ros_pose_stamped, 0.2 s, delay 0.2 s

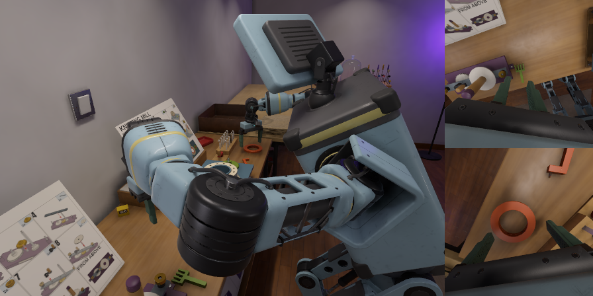R 440 -546 48, 2 0 -100, 68 73 1, 110. L 484 310 211, -1 -1 -100, -49 -87 1, 34. Base. Camera 168 761 620, 29 -86 -41, -95 -30 -4
right_pose: {position: {x: 0.4404, y: -0.5460, z: 0.0476}, orientation: {x: 0.365, y: 0.931, z: 0.004, w: 0.008}}
right_gripper: {position: 0.1097}
left_pose: {position: {x: 0.4839, y: 0.3098, z: 0.2106}, orientation: {x: 0.967, y: -0.256, z: -0.003, w: 0.005}}
left_gripper: {position: 0.0336}
base: {forward: 0.0000, left: 0.0000, turn_left: 0.000}

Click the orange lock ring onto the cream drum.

right_pose: {position: {x: 0.4335, y: -0.5472, z: 0.0511}, orientation: {x: 0.365, y: 0.931, z: 0.004, w: 0.008}}
left_pose: {position: {x: 0.4838, y: 0.3095, z: 0.2109}, orientation: {x: 0.967, y: -0.255, z: -0.003, w: 0.004}}
base: {forward: -0.0002, left: 0.0001, turn_left: 0.000}
